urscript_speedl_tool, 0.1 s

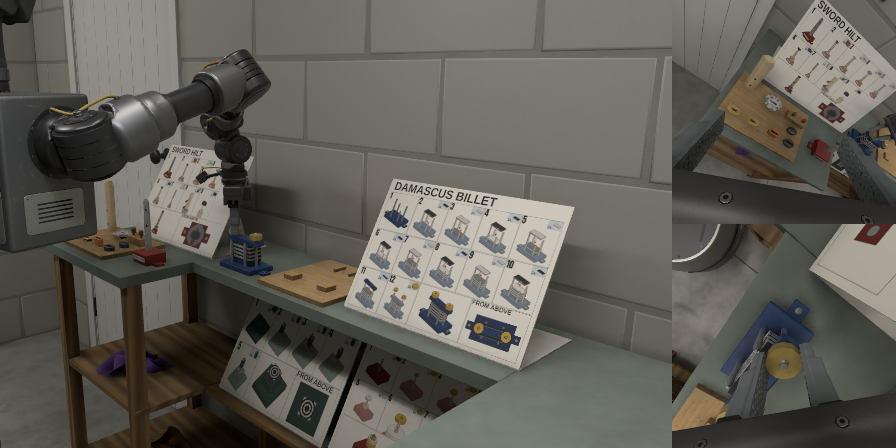R -257 390 1616, 0 100 0, -8 0 100, 31. L -836 131 1724, 60 64 48, 79 -36 -50, 110. Base. Camera 1306, 0 23 97, 100 -1 0

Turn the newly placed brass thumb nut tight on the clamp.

speedl(in_tool([-0.005, -0.004, -0.002, 0.00, 0.00, 2.02]), a=5) # right
rq_move(252) # right
speedl(in_tool([0.000, 0.000, 0.000, 0.00, 0.00, 0.00]), a=5) # left
rq_move(0) # left
set_base([0.000, 0.000, 0.00])
